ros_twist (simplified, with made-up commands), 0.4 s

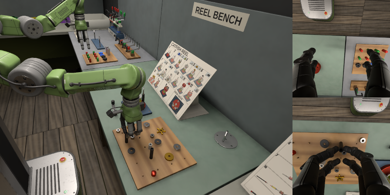R 495 -361 65, 0 1 -100, -5 100 1, 10, tips 19 -13 146, 18 13 146, -18 11 145, -18 -10 145. L 445 372 199, 0 0 -100, -1 100 0, 126, tips 18 74 147, 18 -74 147, -18 -74 147, -18 74 147. Base. Camera 315 -826 588, 38 73 -57, 90 -42 6

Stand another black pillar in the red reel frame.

right_twist: {linear: {x: 0.000, y: 0.001, z: 0.029}, angular: {x: 0.00, y: 0.00, z: 0.00}}
right_gripper: {position: 0.000}
right_thumb: {thumb_x: 0.000, thumb_y: 0.015, thumb_z: -0.004}
right_index: {index_x: 0.000, index_y: -0.020, index_z: -0.009}
right_middle: {middle_x: 0.000, middle_y: -0.023, middle_z: -0.009}
right_ring: {ring_x: 0.000, ring_y: 0.018, ring_z: -0.008}
left_twist: {linear: {x: 0.000, y: 0.000, z: 0.000}, angular: {x: 0.00, y: 0.00, z: 0.00}}
left_gripper: {position: 0.126}
left_thumb: {thumb_x: 0.000, thumb_y: 0.000, thumb_z: 0.000}
left_index: {index_x: 0.000, index_y: 0.000, index_z: 0.000}
left_middle: {middle_x: 0.000, middle_y: 0.000, middle_z: 0.000}
left_ring: {ring_x: 0.000, ring_y: 0.000, ring_z: 0.000}
cmd_vel: {linear: {x: 0.000, y: 0.000}, angular: {z: 0.000}}
